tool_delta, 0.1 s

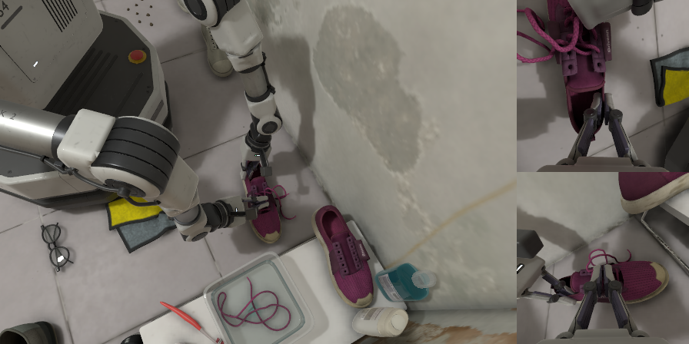R 55 839 281, 75 51 42, 20 42 -89, 3. L 12 882 382, -20 93 -30, -95 -26 -16, 3. Camera 947, 5 91 40, 100 -5 0

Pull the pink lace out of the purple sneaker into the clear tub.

R510502509500500500497 L499500503500501500497
